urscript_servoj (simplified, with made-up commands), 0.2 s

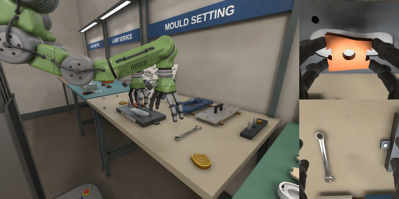R joints 23 -22 73 57 127 138 14, 443 -354 100, 0 0 -100, 0 100 0, 126, tips 18 -74 147, 18 74 147, -18 74 147, -18 -74 147. L joints -38 20 19 70 126 140 74, 467 -107 71, 0 0 -100, 0 100 0, 59, tips 18 37 146, 18 -38 146, -18 -38 146, -18 37 146. Torso joints 760. Base. Camera 60 -765 325, 57 77 -29, 80 -60 -3
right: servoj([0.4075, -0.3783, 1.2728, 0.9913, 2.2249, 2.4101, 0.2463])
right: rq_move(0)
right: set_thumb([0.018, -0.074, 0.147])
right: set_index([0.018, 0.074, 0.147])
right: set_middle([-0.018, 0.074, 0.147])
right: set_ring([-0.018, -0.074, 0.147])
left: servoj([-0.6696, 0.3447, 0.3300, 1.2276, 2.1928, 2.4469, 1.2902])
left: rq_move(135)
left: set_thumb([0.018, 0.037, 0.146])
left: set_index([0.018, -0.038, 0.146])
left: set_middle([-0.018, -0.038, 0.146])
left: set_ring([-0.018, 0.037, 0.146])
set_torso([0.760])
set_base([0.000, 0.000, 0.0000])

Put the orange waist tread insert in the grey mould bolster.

left: servoj([-0.6700, 0.3623, 0.2841, 1.2184, 2.2337, 2.3778, 1.3555])
left: rq_move(166)
left: set_thumb([0.018, 0.018, 0.142])
left: set_index([0.018, -0.009, 0.139])
left: set_middle([-0.018, -0.009, 0.139])
left: set_ring([-0.018, 0.008, 0.138])
set_base([0.000, 0.000, -0.0002])
